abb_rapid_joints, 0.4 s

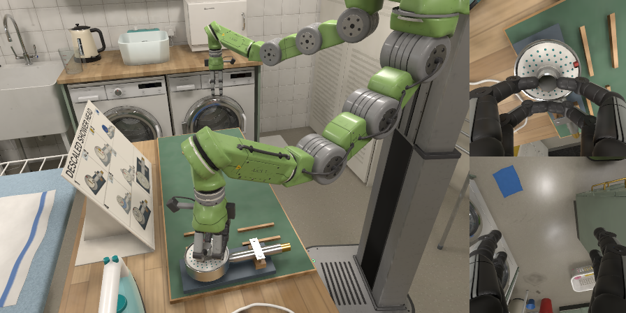R joints 36 67 -12 51 131 134 4, 580 -562 86, 0 0 -100, 0 100 0, 126, tips 18 -74 147, 18 74 147, -18 74 147, -18 -74 147. L joints 29 43 8 67 106 163 156, 569 468 87, 0 0 -100, -20 -98 0, 20, tips 19 17 130, 18 -19 130, -18 -5 129, -18 5 129. Torso joints 741. Base. Camera 524 994 653, -1 -85 -53, -100 3 -2
T_ROB_R: MoveAbsJ [36.3,66.7,-12.1,50.8,130.7,133.5,4.4], vmax, fine, tool0;
T_ROB_R: g_MoveTo 126.1;
T_ROB_R: Set_thumb [18.4,-73.8,146.7];
T_ROB_R: Set_index [18.4,73.6,146.7];
T_ROB_R: Set_middle [-18.4,73.6,146.7];
T_ROB_R: Set_ring [-18.4,-73.6,146.7];
T_ROB_L: MoveAbsJ [29.1,43.4,8.0,66.5,106.3,163.3,156.0], vmax, fine, tool0;
T_ROB_L: g_MoveTo 20.0;
T_ROB_L: Set_thumb [18.9,17.4,129.8];
T_ROB_L: Set_index [18.4,-18.7,130.1];
T_ROB_L: Set_middle [-18.4,-5.0,129.3];
T_ROB_L: Set_ring [-18.4,5.5,129.2];
Set_torso [741.5];
Set_base [0.0,0.0,0.0];

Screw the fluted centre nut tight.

T_ROB_R: MoveAbsJ [36.2,66.8,-12.1,50.7,130.8,133.4,4.5], vmax, fine, tool0;
T_ROB_L: MoveAbsJ [29.8,44.2,10.3,61.5,113.3,155.8,125.6], vmax, fine, tool0;
T_ROB_L: g_MoveTo 5.2;
T_ROB_L: Set_thumb [18.2,1.5,120.9];
T_ROB_L: Set_index [18.4,4.8,116.2];
T_ROB_L: Set_middle [-18.4,14.6,114.3];
T_ROB_L: Set_ring [-18.4,-14.8,113.8];
Set_base [0.2,0.0,0.0];
